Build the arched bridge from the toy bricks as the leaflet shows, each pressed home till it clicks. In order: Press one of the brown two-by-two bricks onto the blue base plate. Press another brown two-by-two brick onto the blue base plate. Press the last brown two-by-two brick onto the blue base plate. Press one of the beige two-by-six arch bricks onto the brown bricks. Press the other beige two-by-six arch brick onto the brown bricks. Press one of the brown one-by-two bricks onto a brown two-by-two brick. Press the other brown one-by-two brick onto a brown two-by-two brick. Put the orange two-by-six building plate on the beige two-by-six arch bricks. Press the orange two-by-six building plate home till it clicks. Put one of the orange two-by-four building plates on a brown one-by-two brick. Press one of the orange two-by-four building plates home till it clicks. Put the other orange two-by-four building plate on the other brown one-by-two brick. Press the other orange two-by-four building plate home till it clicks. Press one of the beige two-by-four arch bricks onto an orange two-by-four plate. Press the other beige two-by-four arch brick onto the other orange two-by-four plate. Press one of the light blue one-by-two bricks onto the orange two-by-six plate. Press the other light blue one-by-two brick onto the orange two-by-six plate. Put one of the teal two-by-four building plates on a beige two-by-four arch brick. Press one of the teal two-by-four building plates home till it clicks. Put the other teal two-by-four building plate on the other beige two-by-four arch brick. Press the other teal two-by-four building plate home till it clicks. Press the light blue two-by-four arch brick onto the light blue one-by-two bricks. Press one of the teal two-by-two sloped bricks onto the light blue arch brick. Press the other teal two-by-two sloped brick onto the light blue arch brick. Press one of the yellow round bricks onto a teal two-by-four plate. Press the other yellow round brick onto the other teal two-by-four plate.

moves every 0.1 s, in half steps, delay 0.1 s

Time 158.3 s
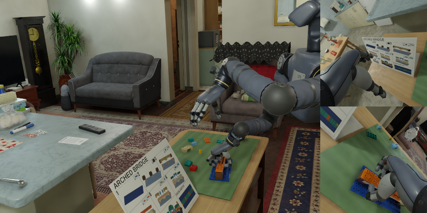C516 R561679584503600499404503528025t516519606i516575608m507544574r490540566l479539559e639644639 L538597530500600500593500537096t515512623i521394624m504394625r487393622l472396602e584560461

R539500491
R537510490
R521518496
R506532501
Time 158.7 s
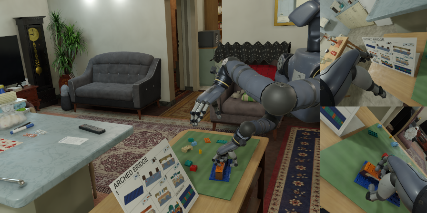C516 R568679583502600499404503528025t516519606i516575608m507544574r490540566l479539559e643645639 L538597530500600500593500537096t515512623i521394624m504394625r487393622l472396602e584560461

R502552502
R504556500e490500497
R508546499i499503504
R508528499i499503506
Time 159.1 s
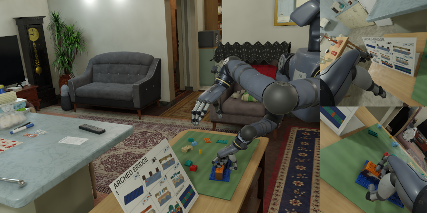C516 R567683583498600499404498529024t516519606i517573603m507544574r490540566l479539559e645645639 L539596530499600500593501537096t515512623i521394624m504394625r487393622l472396602e584559461

R508502501i498503507
R506484501i499502507
R504474502
R504474502
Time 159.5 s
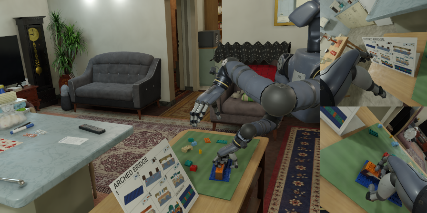C516 R568680582502600499404502528026t516519606i516576610m507544574r490540566l479539559e644645639 L537597529500600500593500537096t515512623i521394624m504394625r487393622l472396602e584560461

R504484500i500499498
Ri500498497
hold
hold
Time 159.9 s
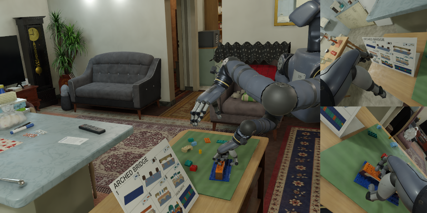C516 R568677582502600499404503528025t516519606i516575608m507544574r490540566l479539559e643645639 L538597529500600500593500537096t515512623i521394624m504394625r487393622l472396602e585560461

hold
R504506500
R504512500
R502518500
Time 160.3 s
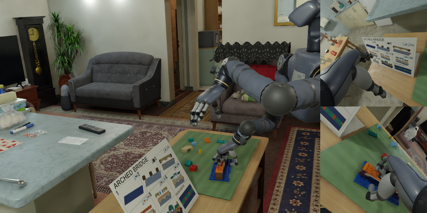C516 R568678583503600499404503528025t516519606i516574608m507544574r490540566l479539559e643645639 L538597530500600500593500537096t515512623i521394624m504394625r487393622l472396602e584560461

R502526500
R502544500
R504560500e494498497
R508556501e492500499
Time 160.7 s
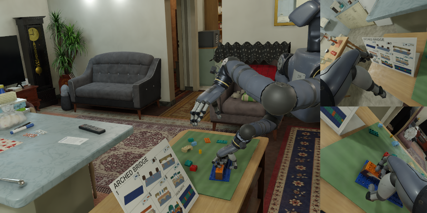C516 R567682583500600499404500529024t516519606i517572604m507544574r490540566l479539559e644645639 L538596530500600500593500537096t515512623i521394624m504394625r487393622l472396602e584560461

R510546499i499504505e489502495
R508520499i499503507e483502492
R506490501e477498491
R504476502i499501507e473498489
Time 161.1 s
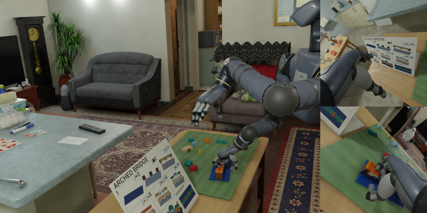C516 R567682582499600500404499529026t516519606i517575606m507544574r490540566l479539559e645645640 L539597529500600501593500537096t515512623i521394624m504394625r487393622l472396602e584560461

R502472504
R504478502i500499499
Ri500499497
hold
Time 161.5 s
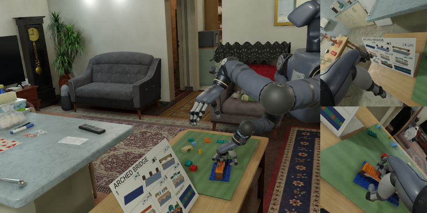C516 R567678583502600499404503528026t516519606i516575610m507544574r490540566l479539559e643645639 L538597531500600500593500537096t515512623i521394624m504394625r487393622l472396602e584560461

hold
R499500526500498500500t500497500i500503499
R498500554500496500500t500497501
R500500585500494500500
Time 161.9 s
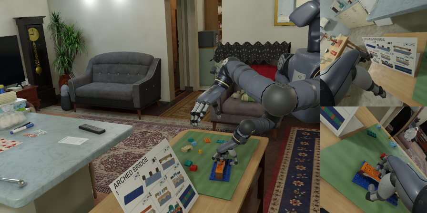C516 R567677586502600499404503527027t516518606i516576608m507544574r490540566l479539559e643645641 L538597529500600500593500538096t515512623i521394624m504394625r487393622l472396602e585560461

R499500607500492502500e512468588
R497498623500492502500e514454604
R496500632500490500500
R496506636500490500500
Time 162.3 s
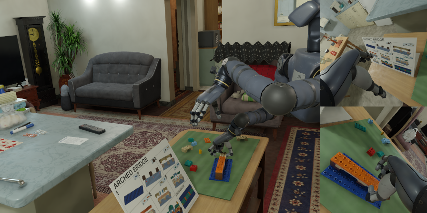C516 R566677610502600499402502521030t516516607i516578607m507544574r490540566l479539559e648638660 L538597530500600500593500537096t515512623i521394624m504394625r487393622l472396602e584560461

R496510636500490502500
R496512636500490502500
R498512637500490500500e510420572
R498516635500490500500e503420561
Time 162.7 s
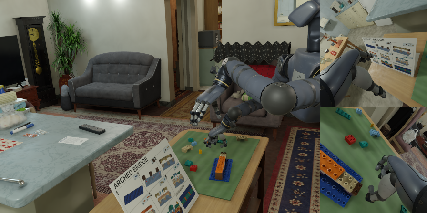C516 R565678639502600500401502513030t516516607i516578607m507544574r490540566l479539559e657622681 L538597530500600500593500537096t515512623i521394624m504394625r487393622l472396602e585560461

R498518635500490502500e498428548
R498520635500490502500e492438537
R498520635500490502500e481446528
R497518627500492502500
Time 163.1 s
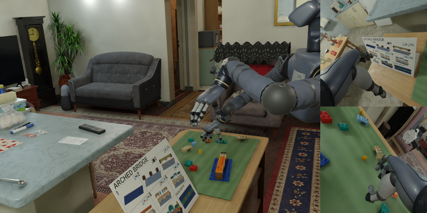C516 R564682669502600500400502505030t516516607i516578607m507544574r490540566l479539559e659603694 L538597530500600500593500537096t515512623i521394624m504394625r487393622l472396602e585560461

R498516615500492502500
R501516593502492502500
R501514573
R502512547500498500500
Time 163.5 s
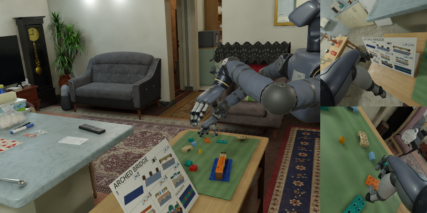C516 R563686692501600500400501499030t516516607i516578607m507544574r490540566l479539559e656593698 L538597530500600500593500537096t515512623i521394624m504394625r487393622l472396602e585560461

R501508526500498500500
hold
R504502500
hold
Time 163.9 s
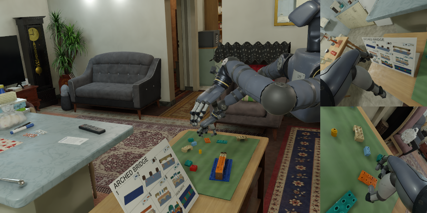C516 R562687698501600500400501498030t516516607i516578607m507544574r490540566l479539559e654593698 L538597530500600500593500537096t515512623i521394624m504394625r487393622l472396602e585560461

hold
hold
hold
R504502497
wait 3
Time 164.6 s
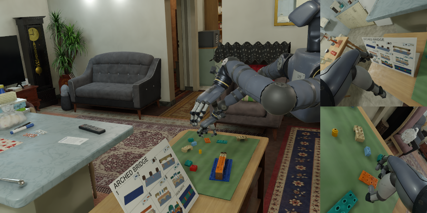C516 R562687697501600500400501498030t516516607i516578607m507544574r490540566l479539559e654593698 L538597530500600500593500537096t515512623i521394624m504394625r487393622l472396602e584560461

R504512500t500504499i500495500
R504524500
R502530498t501506499
R502530498i501495501
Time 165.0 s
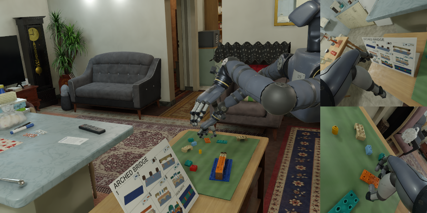C516 R562690697501600500400501498025t516519606i516574607m507544574r490540566l479539559e654595697 L538597530500600500593500537096t515512623i521394624m504394625r487393622l472396602e584560461

R504524498
R504516500t500502500i501495500
R504508500i501495499
Ri500495500
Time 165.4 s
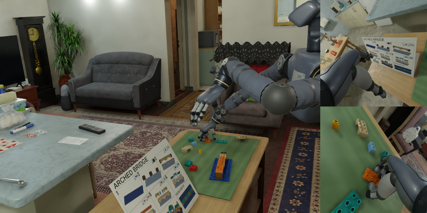C516 R562694697501600500400501498018t517523606i517569607m507544574r490540566l479539559e653599696 L538597530500600500593500537096t515512623i521394624m504394625r487393622l472396602e584560461

Rt501503500i500498500
Rt500502500
Rt500506498i501495498m500500498r500501498l500500498
Rt501510497i502490496m500500497r500500497
Rt501510496i502489495m500500497l501500497
Rt501511496i502487495m500500497r500500497
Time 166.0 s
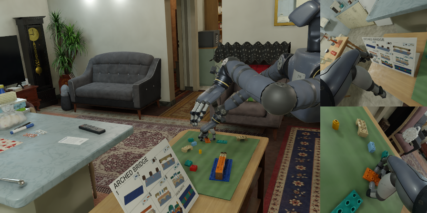C516 R562695697501600500400501498016t517525606i518567607m507544572r490541564l479539558e653599696 L538597530500600500593500537096t515512623i521394624m504394625r487393622l472396602e584560461

R505502495m500500497r500500497l501500497
R507488479500502500500m500500497
R511474457500506500500m500500497r499500497l500500498
R515464429500510500500m500500497l500500498
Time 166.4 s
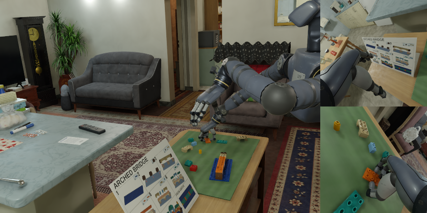C516 R562694695501600500400501498015t518525607i518567608m507544568r491540561l480539555e654598696 L538597530500600500593500537096t515512623i521394624m504394625r487393622l472396602e584560461

R517460405500512500500
R519460391500514500500t500512495m500500497r500501498l500501498
R518464387500514500500
R518470385502514500500
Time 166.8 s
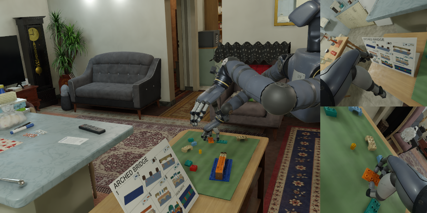C516 R565685676501600500400501507015t518525607i518567608m507544565r490540558l479539553e660598696 L538597530500600500593500537096t515512623i521394624m504394625r487393622l472396602e585560461

R518474383500514500500m500501499r500501499l500501499
R520482384500514500500
R520488384500514500500
R519496390500514498500r500501499l500501499
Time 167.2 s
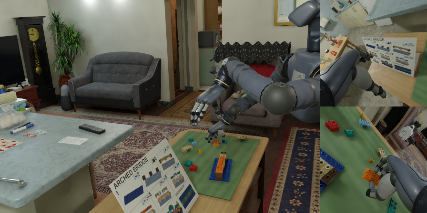C516 R568679651501600500402501517016t518525607i518567608m507544563r490541557l478541551e662611689 L538597530500600500593500537096t515512623i521394624m504394625r487393622l472396602e584560461

R516502401500512498500
R514508417500510500500
R512512437500508500500
R509510459
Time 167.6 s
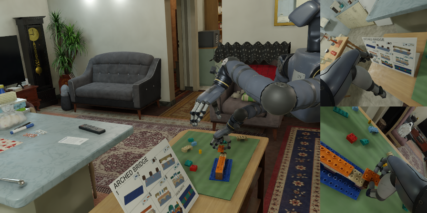C516 R571679629501600500404501527016t518525607i518567608m507545563r490542556l478542551e660628675 L538597530500600500593500537096t515512623i521394624m504394625r487393622l472396602e584560461

R507508479500502500500
R505506493
hold
hold
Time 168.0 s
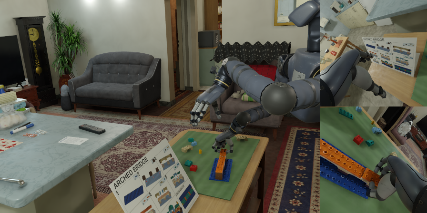C516 R572680622501600500404501529016t518525607i518567608m507545563r490542556l478542550e659632670 L538597530500600500593500537096t515512623i521394624m504394625r487393622l472396602e584560461

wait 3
R502502502
hold
hold
R504502502
hold
hold
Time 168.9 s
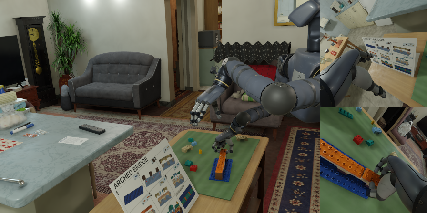C516 R572680623501600500404501529016t518525607i518567608m507545563r490542556l478542550e659632670 L538597530500600500593500537096t515512623i521394624m504394625r487393622l472396602e584560461

R502506502500498500500
R502510502
R502510500
R502510498
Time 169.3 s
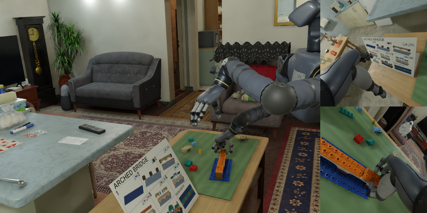C516 R572681623502600500404502528016t518525607i518567608m507545563r490542556l478542550e660632670 L538597530500600500593500537096t515512623i521394624m504394625r487393622l472396602e584560461

R502512500
R504510500
hold
hold
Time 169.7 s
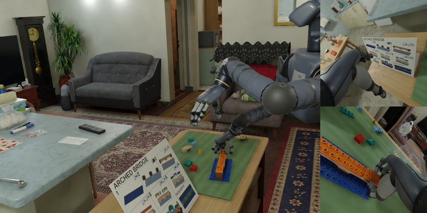C516 R572682623501600500404501528016t517525607i518567608m507545563r490542556l478542550e660632670 L538597530500600500593500537096t515512623i521394624m504394625r487393622l472396602e584560461

R504504502
R504500500t499511495r499501500
R504498500
R504498498
hold
R504504500
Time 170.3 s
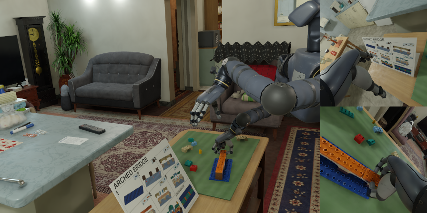C516 R572682623502600500404502528016t517525607i518567608m507545563r490543556l478542550e660632670 L538597530500600500593500537096t515512623i521394624m504394625r487393622l472396602e584560461

R504508500
R502510500
hold
hold
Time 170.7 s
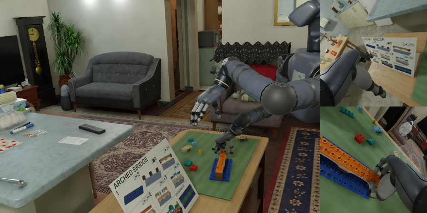C516 R572682623501600500404501528016t516525607i518567608m507545563r490543556l478542550e660632669 L538597530500600500593500537096t515512623i521394624m504394625r487393622l472396602e584560461

hold
R504504500
R504500500e480500500
R502498500500502500500
R500498500500504500500
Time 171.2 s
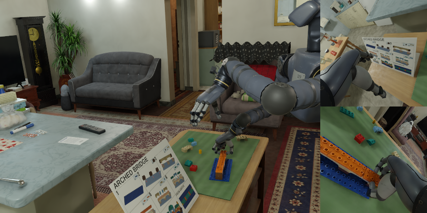C516 R572682623501600500404501528016t516525607i518567608m507545563r490543556l478542550e660632670 L538597530500600500593500537096t515512623i521394624m504394625r487393622l472396602e584560461

R502502500500504500500
R502504500
R502508500
R502508500
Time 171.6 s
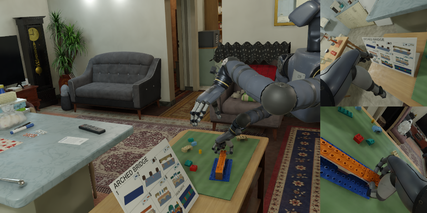C516 R572682622501600500405501530016t516525607i518567608m507545563r490543556l478542550e659632669 L538597530500600500593500537096t515512623i521394624m504394625r487393622l472396602e584560461

R504508500
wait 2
R504506500t500506498i501493498
R504504500t501500500i500499500
Rt500498500i500501500
Rt500497500i500503500
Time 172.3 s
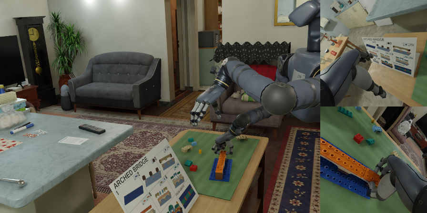C516 R572682622501600500405501530016t517525607i517568608m507545563r490543556l478542550e659632669 L538597530500600500593500537096t515512623i521394624m504394625r487393622l472396602e584560461

R504502500t499495500i500504500
R502498500t499494500i499507500m500499503r500499502l500499501
R502490502t500497500i499505500m500499506r500500504l501498505
R504482500i499503499r500499504l500499504
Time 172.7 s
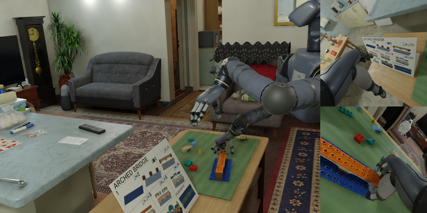C516 R572682622501600500405501530025t516519607i517574608m507544564r490542557l478541551e659632669 L538597530500600500593500537096t515512623i521394624m504394625r487393622l472396602e585560461

R510482499i500500499m500500506r500498507l501498504
R520488498m500500506l501499504
R533496494r500499504l501499504
R539504493r500500502
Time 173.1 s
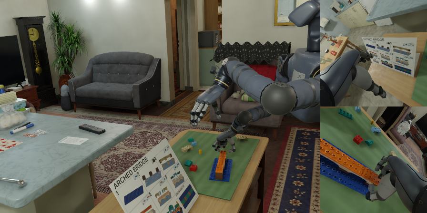C516 R575678622501600500405501530025t516519607i516575607m507543573r490540564l479539557e660632670 L538597530500600500593500537096t515512623i521394624m504394625r487393622l472396602e585560461

R529514495
R512524497r500500501l500500501
R504542500
R504558500
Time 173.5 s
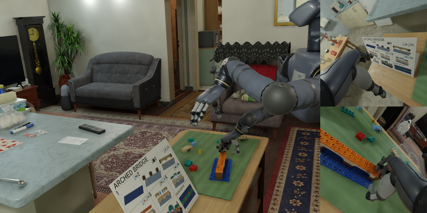C516 R579681621501600500405501530025t516519607i517574606m507543574r490540566l479539559e664631670 L538597530500600500593500537096t515512623i521394624m504394625r487393622l472396602e584560461

R508550501
R512540499i499504506
R510516501i499503507e476506499
R508490501i498503508e469502504
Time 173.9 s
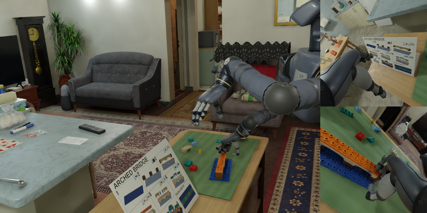C516 R579683621497600501405496531025t516519607i517574603m507544574r490540566l478539559e666632669 L539596529499600501593500537096t515512623i521394624m504394625r487393622l472396602e584560461

R504472502i499501507
R502460504
R504460502i500499499
R506466497i501498497
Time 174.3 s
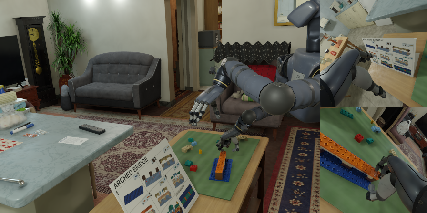C516 R579676621501600499405501530026t516519607i516576612m507544574r490540566l478539559e664631671 L537597531500600500593500537096t515512623i521394624m504394625r487393622l472396602e584560461

R504482497i501499497
hold
Ri500500499
hold
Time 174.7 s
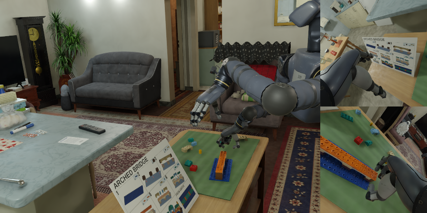C516 R579673620501600500405501530025t516519607i517575608m507544574r490540566l478539559e662631671 L538597529500600500593500538096t515512623i521394624m504394625r487393622l472396602e585560461

hold
Rt501498504i500503506m499500505
R504502500t503491512i501513514m499502521
Rt501480516i503524516m498522542
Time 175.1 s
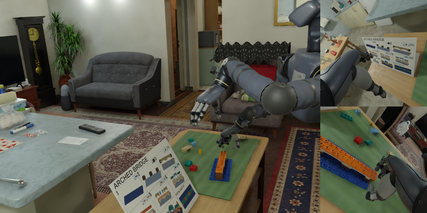C516 R579673621501600500405501530027t517518609i516577612m506543577r490540566l478539559e662631671 L538597529500600500593500537096t515512623i521394624m504394625r487393622l472396602e584560461

Rt497473511i505525509m500555544
Rt498479505i505513503m500554528
Rt499488500i504503500m502537509
Rt499496500i503503500m501518500
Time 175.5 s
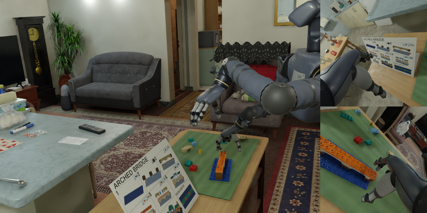C516 R579673621501600500405501530094t516490624i521603625m505595626r490540566l478539559e663631671 L538597530500600500593500537096t515512623i521394624m504394625r487393622l472396602e584560461

hold
Rt499499500
R503502504500502500500t500504501i500493501m500496500
R510500521500510502500t500511501i500485501m500488500
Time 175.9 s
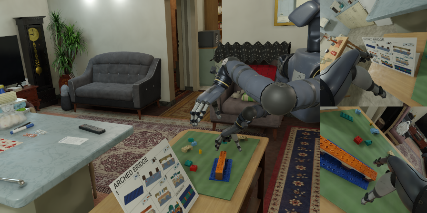C516 R579673621501600500405501530096t515488623i524606624m506606625r490540566l478539559e663631671 L538597530500600500593500537096t515512623i521394624m504394625r487393622l472396602e585560461

R517500544502522502500t500513501i500486501m500488500
R526502572502534502500t500512501i500489500m500488500
R533506595500546502500i500489500m500488500e528478519
R543508610502554502500i500491500m500488500e534474522
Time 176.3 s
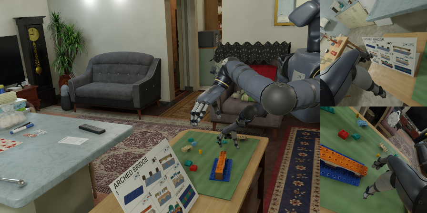C516 R583673633500600500413500549072t515503627i524588626m506591625r490540566l478539559e668628674 L538597530500600500593500537096t515512623i521394624m504394625r487393622l472396602e584560461

R550512617502558502500t500502498i500496500m500495500
R556514618502560502500t500507499i500498500m500496500
R561516616504560500500t500505500m500499500
R567518613504558500500t500506500i500494499m500493499r500500499l500500499e532486498
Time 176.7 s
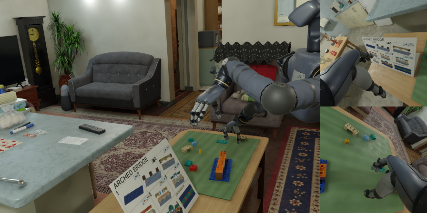C516 R593674658499600501442498581059t515508625i524582626m506583625r490540566l478539559e680620678 L538597530500600500593500537096t515512623i521394624m504394625r487393622l472396602e585560461

R569520611504558500500t500502500i500499500m500499500r501500500l501500500e531488496
R566520605504554500500t500506500i500497500m500497500e524498489
R563520594502550500500t500502499i500503500m500502500e516506486
R553518577502542500500t500501500i500502500r499500500e505512489
